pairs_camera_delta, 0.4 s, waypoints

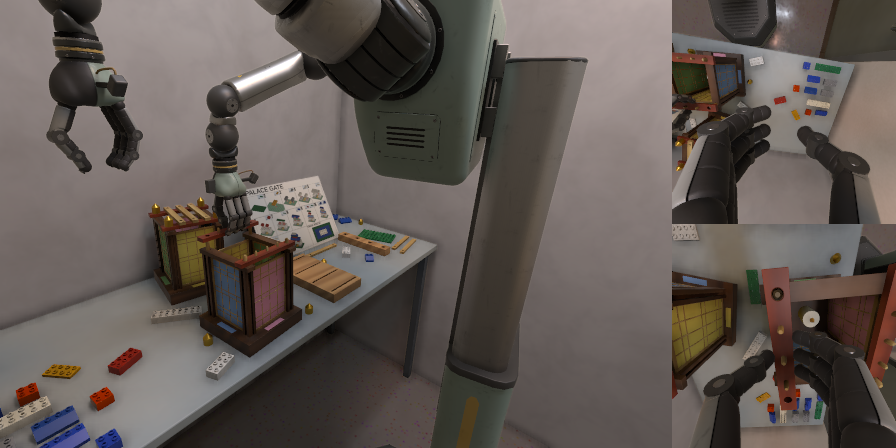R -280 5 914, -2 94 33, 81 21 -54, 20, tips 0 -20 145, 23 18 146, 0 18 147, -23 18 146. L -383 -104 563, -5 93 35, -57 27 -78, 31, tips 0 25 145, 23 -23 147, 0 -23 147, -23 -24 147. Base. Camera 604, 4 -94 -34

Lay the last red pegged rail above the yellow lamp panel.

R: position x=-1 y=+22 z=+7 rotation rx=+0.0 ry=+0.0 rz=-0.1 grip=-15 thumb thumb_x=+0 thumb_y=+5 thumb_z=-2 index index_x=+0 index_y=-3 index_z=-1 middle middle_x=+0 middle_y=-3 middle_z=-1 ring ring_x=+0 ring_y=-3 ring_z=-1 | L: position x=+0 y=+0 z=+0 rotation rx=-0.1 ry=+0.0 rz=+0.0 grip=-1 thumb thumb_x=+0 thumb_y=+1 thumb_z=+0 index index_x=+0 index_y=+1 index_z=+0 middle middle_x=+0 middle_y=+1 middle_z=+0 ring ring_x=+0 ring_y=+0 ring_z=+0 | base forward=+0 left=+0 turn_left=+0.0
